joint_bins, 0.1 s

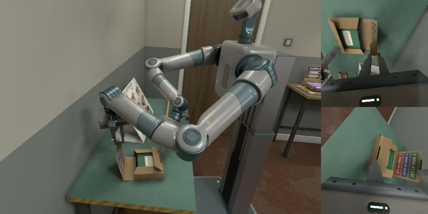R joints 79 2 -116 116 27 -62 29, 451 193 58, 37 50 -78, 85 16 51, 0. L joints 58 35 -48 86 -104 100 142, 655 224 137, -5 -28 -96, 98 20 -10, 22. Torso joints 779. Base. Camera 540 1001 670, -8 -91 -42, -100 7 5

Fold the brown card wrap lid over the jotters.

128 128 128 128 128 127 128 0 128 128 128 129 127 128 129 38 128 128 128 128
